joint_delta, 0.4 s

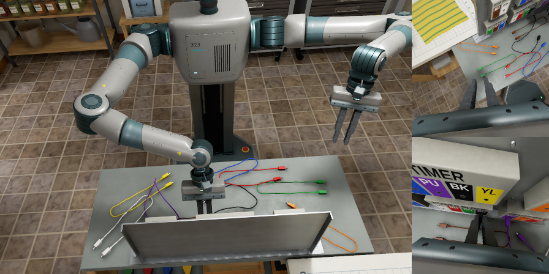R joints 95 21 -106 98 62 -70 85, 724 -54 65, 50 0 -86, 0 -100 0, 11. L joints 118 74 -100 122 97 -84 28, 525 390 227, 29 -11 -95, -34 -94 0, 22. Torso joints 687. Base. Camera 1130 -25 1002, -64 -1 -77, 4 100 -5

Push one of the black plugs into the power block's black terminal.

R496500501500487500504489 L498497499495499502498500 B500500500
